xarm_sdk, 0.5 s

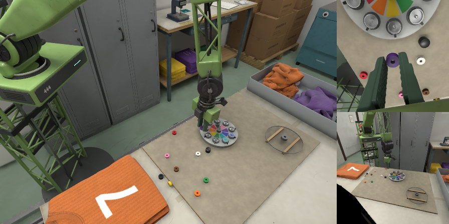R 777 51 90, -1 0 -100, 76 -65 0, 20. Base. Camera 779 -555 741, -18 71 -68, 97 24 -1
arm.set_servo_cartesian([777.4, 51.3, 90.0, -179.7, 0.4, 49.6])
arm.set_gripper_position(160)
base.move(0.0, 0.0, 0.0)

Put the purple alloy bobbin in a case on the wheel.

arm.set_servo_cartesian([887.8, 118.0, 89.1, -180.0, 0.1, 49.6])
arm.set_gripper_position(121)
base.move(0.1, 0.0, 0.0)
